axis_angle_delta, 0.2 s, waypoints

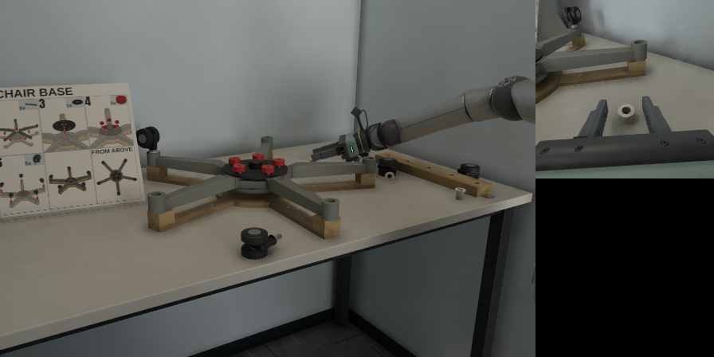R 784 -313 41, 86 40 -33, 42 -91 0, 49. Camera 75 974 427, 54 -79 -30, -82 -57 1

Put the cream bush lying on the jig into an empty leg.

position: 0.4 0.1 -1.1; rotation: -0.18 -0.15 -0.97 0.2
